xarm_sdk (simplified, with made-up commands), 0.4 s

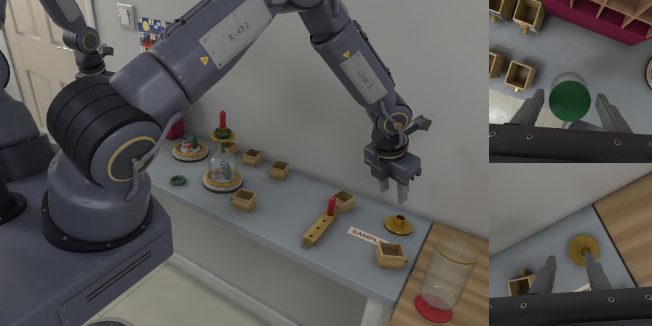R 582 -463 89, 34 -15 -93, -39 -92 1, 40. L 428 339 130, 26 7 -96, 27 -96 0, 72. Base. Camera -190 -594 556, 71 50 -50, 59 -81 3
right.set_servo_cartesian([582.0, -462.9, 88.9, 179.7, -21.6, -22.6])
right.set_gripper_position(307)
left.set_servo_cartesian([428.4, 338.7, 129.7, 179.9, -15.4, 15.5])
left.set_gripper_position(556)
base.move(0.0, 0.0, 0.0)

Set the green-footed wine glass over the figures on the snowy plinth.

right.set_servo_cartesian([583.0, -493.1, 57.5, 179.7, -22.0, -24.1])
left.set_servo_cartesian([428.4, 338.5, 129.8, 179.9, -15.4, 15.5])
base.move(0.0, -0.1, 0.0)
